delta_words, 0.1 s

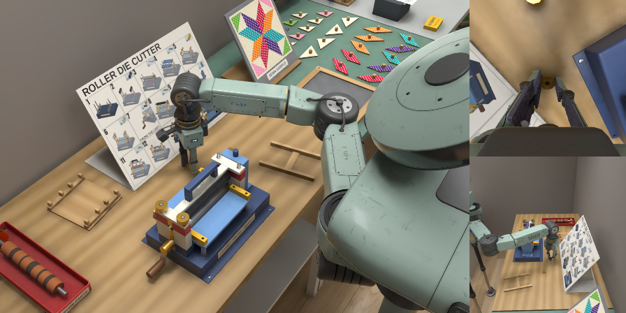R -113 1000 1035, -1 100 0, 37 1 -93, 26. Base. Camera 1022, 0 68 73, 100 -1 0

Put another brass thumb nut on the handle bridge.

R up 9 ccw 1 tipright 1 close 4 B500500500
